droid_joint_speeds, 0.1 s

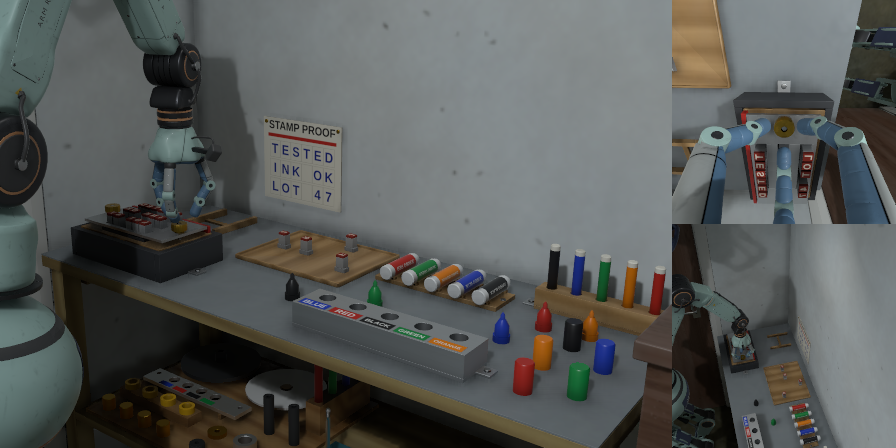R joints -22 12 124 -6 36 -134, 339 141 107, 0 0 -100, -94 33 0, 35, tips 0 -26 147, 22 13 146, -22 13 147. Torso joints 239. Base. Camera -409 -1071 517, 65 70 -29, 74 -68 1

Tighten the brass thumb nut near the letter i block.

[0.00, 0.10, 0.05, -0.02, -0.16, 0.03, 0.75, 0.000, 0.000, 0.000, 0.000, 0.000, 0.000, 0.000, 0.000, 0.000, 0.000, 0.000, 0.000, 0.00]
